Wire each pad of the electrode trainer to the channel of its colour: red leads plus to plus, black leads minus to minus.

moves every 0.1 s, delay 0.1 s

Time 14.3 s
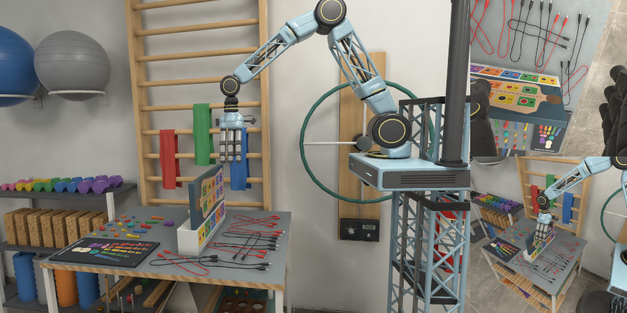C509 R499550550500600500491500400152t500408676i530590678m500590678r470590678e595417549

hold
Ri500503499r500503499
Ri500513494r500513494
Ri500521490r500521490
Ri500528482r500528482
Ri500521485r500521485
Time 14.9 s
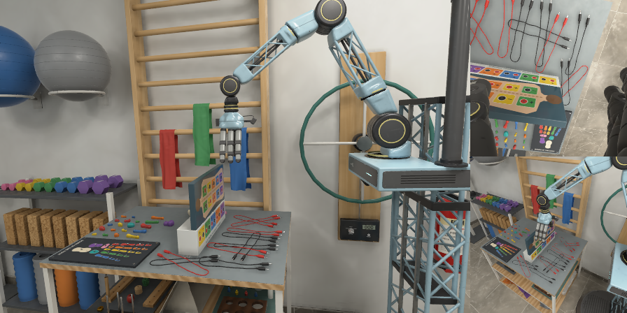C509 R499550550500600500491500400152t500408676i530606671m500590678r470606671e595417549

Ri500512490r500512490
hold
Ri500508494r500508494
Ri500507494r500507494
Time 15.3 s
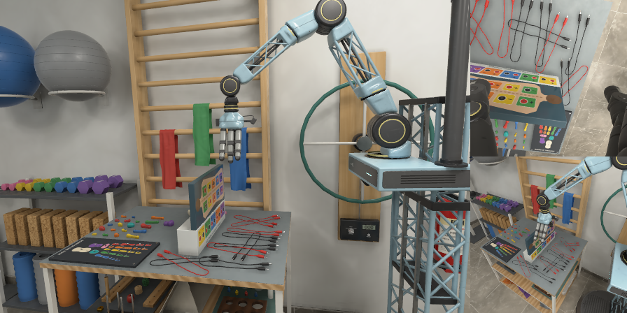C509 R499550550500600500491500400152t500407676i530619662m500590678r470619662e595417549

R500502500500503500500i500505496r500505496
R500505499500507499500i500503497r500503497
R501510499499514497500
R501515498499522496500i500502498
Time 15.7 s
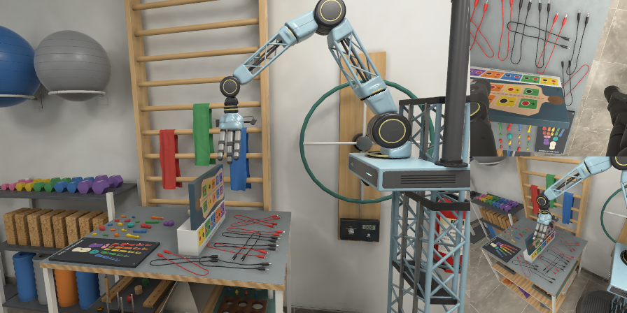C509 R499552549502600499481500402152t500407676i530622659m500590678r470622659e594418549

R501520499498529495500r500504497
R501521498498531495500i500504496
R501522498497532495500r500503497
R501522498497532496500
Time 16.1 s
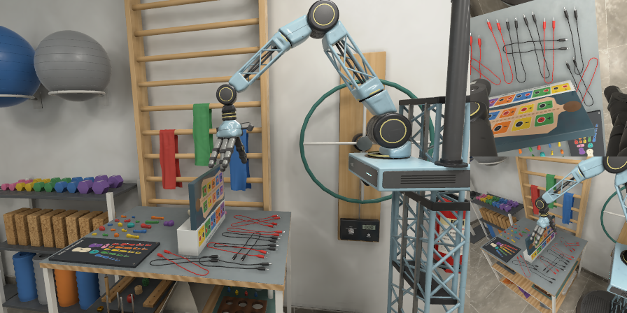C509 R499560549508600494442500418152t500407676i530622659m500590678r470625657e587422548

R501521498496531496500
R501518498496527497500i500504496
R501514499497521498500
R501509499498514499500
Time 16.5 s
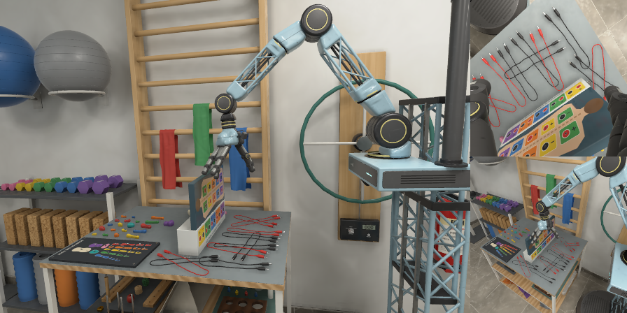C509 R500568548509599486416500446152t500407676i530622660m500590678r470625657e582425549

R501504499499507500500
hold
hold
R500500501
